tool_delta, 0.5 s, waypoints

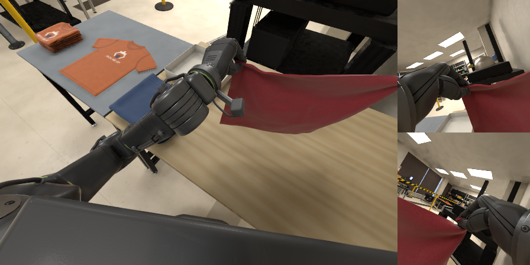R 458 234 299, -29 65 70, 7 -71 70, 0, tips 12 36 104, 19 42 106, 3 40 106, -11 38 102, -23 40 92. L 93 234 330, 59 59 54, -8 71 -70, 0, tips 13 -35 104, 18 -43 106, 4 -40 106, -11 -38 103, -23 -40 92. Base. Head 8 58. Camera 601, 0 85 53, 100 0 0

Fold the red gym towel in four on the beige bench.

R500470514508505499500t506534478i496479489m503488492r500500500l500500500 L490536505497498494501t505466478i497521489m501511493r500500500l500500500 B500500500 E501500
